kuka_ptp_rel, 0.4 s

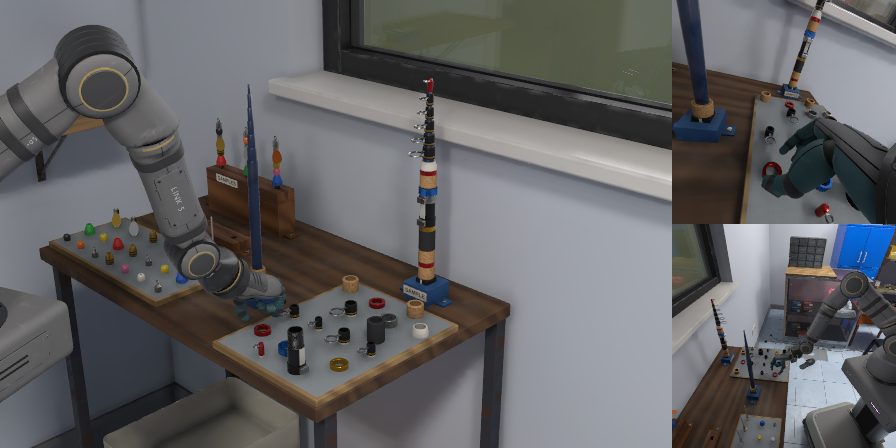R joints 57 49 21 118 -10 -26 22, 468 -211 48, 35 29 -89, 64 -77 0, 21, tips 13 16 104, 13 63 105, 5 36 62. Torso joints 564. Base. Camera -677 -905 748, 83 41 -38, 43 -90 -2

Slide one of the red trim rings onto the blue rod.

PTP_REL {A1 -0.70, A2 3.72, A3 -0.84, A4 -2.06, A5 -0.41, A6 -1.61, A7 -0.51}
GRIP(21.6)
